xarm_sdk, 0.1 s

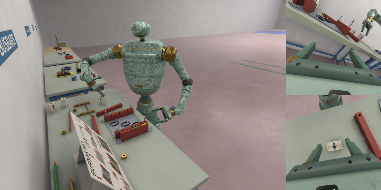R 329 -287 957, -40 32 -85, 62 78 0, 76. L 327 206 826, 58 -81 -7, -76 -57 33, 110. Base. Camera 1362 511 1532, -84 -33 -43, -36 93 -2
right.set_servo_cartesian([328.6, -286.9, 957.0, 179.9, -31.3, 141.4])
right.set_gripper_position(587)
left.set_servo_cartesian([327.0, 205.8, 825.9, 102.1, -70.5, 24.1])
left.set_gripper_position(850)
base.move(0.0, 0.0, 0.0)

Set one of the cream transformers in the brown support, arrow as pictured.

right.set_servo_cartesian([329.6, -287.0, 929.8, 179.9, -31.2, 141.1])
left.set_servo_cartesian([327.0, 205.8, 825.6, 102.0, -70.5, 24.2])
base.move(0.0, -0.1, 0.0)
